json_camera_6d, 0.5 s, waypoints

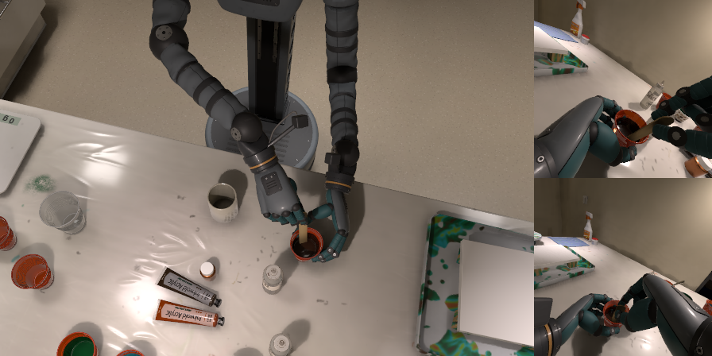R 74 80 984, 43 54 72, 15 74 -65, 0, tips 15 37 124, 16 57 125, 6 45 63, -10 43 56, -22 41 52. L 91 148 1046, -73 66 15, -59 -73 34, 53, tips 15 -13 124, 21 -82 125, 4 -79 125, -12 -74 122, -28 -76 110. Camera 1798, 2 -43 -90
{"right": {"position": [0.074, 0.080, 0.984], "rotation": [0.888, -0.394, -0.238, 0.154, 0.742, -0.652], "gripper": 0.000, "thumb": [0.015, 0.037, 0.124], "index": [0.016, 0.057, 0.125], "middle": [0.006, 0.045, 0.063], "ring": [-0.010, 0.043, 0.056], "little": [-0.022, 0.041, 0.052]}, "left": {"position": [0.091, 0.148, 1.046], "rotation": [-0.338, -0.159, -0.928, -0.590, -0.732, 0.340], "gripper": 0.053, "thumb": [0.015, -0.013, 0.124], "index": [0.021, -0.082, 0.125], "middle": [0.004, -0.079, 0.125], "ring": [-0.012, -0.074, 0.122], "little": [-0.028, -0.076, 0.110]}}

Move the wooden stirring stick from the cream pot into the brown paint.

{"right": {"position": [0.074, 0.081, 0.984], "rotation": [0.888, -0.394, -0.238, 0.154, 0.742, -0.652], "gripper": 0.009, "thumb": [0.015, 0.030, 0.124], "index": [0.015, 0.063, 0.125], "middle": [0.007, 0.045, 0.072], "ring": [-0.010, 0.041, 0.064], "little": [-0.021, 0.039, 0.058]}, "left": {"position": [0.091, 0.148, 1.046], "rotation": [-0.337, -0.158, -0.928, -0.590, -0.733, 0.339], "gripper": 0.038, "thumb": [0.015, -0.025, 0.123], "index": [0.021, -0.074, 0.125], "middle": [0.004, -0.074, 0.125], "ring": [-0.012, -0.074, 0.122], "little": [-0.028, -0.076, 0.110]}}
